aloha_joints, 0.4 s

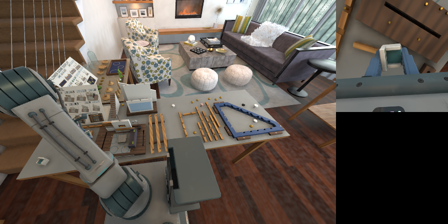R joints 47 35 5 108 -19 42 -60, 385 -353 95, -15 -9 -98, -54 84 1, 33. Torso joints 511. Base. Head -97 49. Camera -86 72 740, -8 -66 -75, -99 12 0
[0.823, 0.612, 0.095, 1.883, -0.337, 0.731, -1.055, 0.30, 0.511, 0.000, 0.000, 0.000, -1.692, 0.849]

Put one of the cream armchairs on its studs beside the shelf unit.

[1.009, 0.489, 0.157, 2.123, -0.547, 0.499, -1.534, 0.00, 0.511, 0.000, 0.000, 0.000, -1.691, 0.849]
